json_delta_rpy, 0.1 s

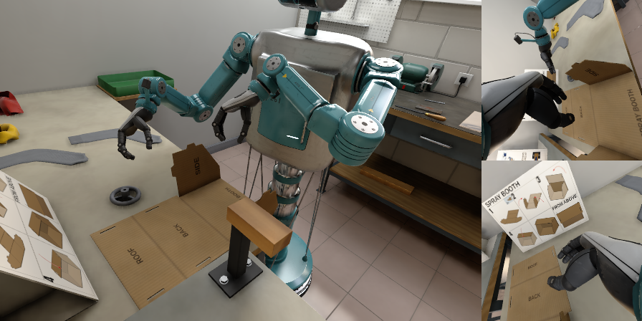R 546 -237 173, 30 82 -49, 73 -53 -44, 44, tips 15 17 124, 21 76 125, 4 76 125. L 378 -32 234, 35 21 -91, -48 88 1, 34, tips 15 -22 124, 21 -71 125, 4 -72 125. Base. Camera 942 394 588, -71 -48 -52, -61 79 9

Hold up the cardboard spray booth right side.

{"right": {"position": {"x": 10.7, "y": 0.6, "z": -7.8}, "rotation": {"roll": 2.0, "pitch": 3.1, "yaw": -1.6}, "grip": 0.46}, "left": {"position": {"x": -2.1, "y": -13.6, "z": -3.8}, "rotation": {"roll": 1.5, "pitch": -1.3, "yaw": -3.7}, "grip": 0.36}}
